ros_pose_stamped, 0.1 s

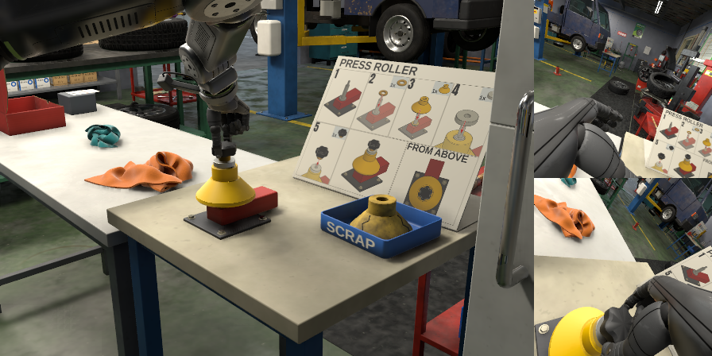R 543 -23 146, -1 0 -100, 78 63 -1, 27, tips 12 13 105, 13 67 106, 5 37 62, -9 34 55, -18 33 50. L 479 271 374, 49 -73 -47, -84 -55 -3, 81, tips 13 10 103, 18 -89 104, 3 -89 105, -11 -90 102, -24 -88 86. Base. Camera 2 -864 427, 57 75 -32, 79 -61 -1
right_pose: {position: {x: 0.5432, y: -0.0227, z: 0.1463}, orientation: {x: -0.431, y: -0.902, z: 0.002, w: 0.003}}
right_gripper: {position: 0.0266}
right_thumb: {thumb_x: 0.0124, thumb_y: 0.0130, thumb_z: 0.1046}
right_index: {index_x: 0.0126, index_y: 0.0675, index_z: 0.1057}
right_middle: {middle_x: 0.0053, middle_y: 0.0368, middle_z: 0.0621}
right_ring: {ring_x: -0.0086, ring_y: 0.0338, ring_z: 0.0554}
right_little: {little_x: -0.0181, little_y: 0.0327, little_z: 0.0499}
left_pose: {position: {x: 0.4794, y: 0.2710, z: 0.3735}, orientation: {x: 0.752, y: -0.414, z: 0.456, w: 0.234}}
left_gripper: {position: 0.0806}
left_thumb: {thumb_x: 0.0126, thumb_y: 0.0103, thumb_z: 0.1033}
left_index: {index_x: 0.0178, index_y: -0.0890, index_z: 0.1043}
left_middle: {middle_x: 0.0034, middle_y: -0.0895, middle_z: 0.1053}
left_ring: {ring_x: -0.0106, ring_y: -0.0901, ring_z: 0.1021}
left_little: {little_x: -0.0236, little_y: -0.0879, little_z: 0.0857}
base: {forward: 0.0000, left: 0.0000, turn_left: 0.000}

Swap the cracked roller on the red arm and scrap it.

right_pose: {position: {x: 0.5436, y: -0.0219, z: 0.1466}, orientation: {x: -0.549, y: -0.836, z: -0.001, w: 0.000}}
right_gripper: {position: 0.0109}
right_thumb: {thumb_x: 0.0134, thumb_y: 0.0170, thumb_z: 0.1037}
right_index: {index_x: 0.0136, index_y: 0.0605, index_z: 0.1047}
right_middle: {middle_x: 0.0053, middle_y: 0.0368, middle_z: 0.0618}
right_ring: {ring_x: -0.0086, ring_y: 0.0339, ring_z: 0.0548}
right_little: {little_x: -0.0179, little_y: 0.0327, little_z: 0.0499}
left_pose: {position: {x: 0.4795, y: 0.2713, z: 0.3734}, orientation: {x: 0.752, y: -0.414, z: 0.456, w: 0.234}}
base: {forward: -0.0002, left: -0.0001, turn_left: 0.000}
